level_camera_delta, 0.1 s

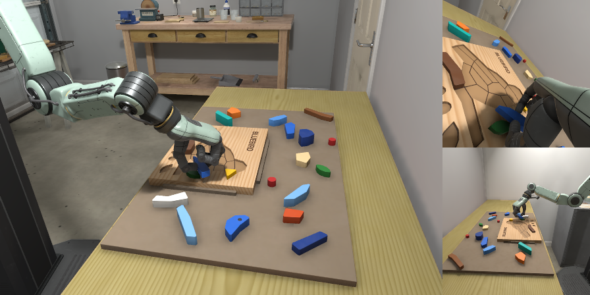R -63 449 736, 4 100 1, 93 -4 36, 8, tips 23 36 128, 24 73 131, 8 54 75, -14 51 67. Base. Camera 509, -2 47 88, 100 4 0

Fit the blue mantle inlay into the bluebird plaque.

R524500541500509500492t500504498i501494497m500500501r500500500
